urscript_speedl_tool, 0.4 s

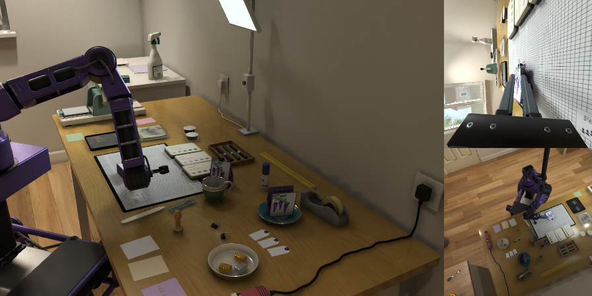R -276 664 1289, -14 34 93, 5 94 -34, 13. Camera 710, 0 41 91, 100 -1 0

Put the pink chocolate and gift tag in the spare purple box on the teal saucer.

speedl(in_tool([0.000, 0.000, 0.000, 0.00, 0.00, 0.00]), a=5)
rq_move(224)
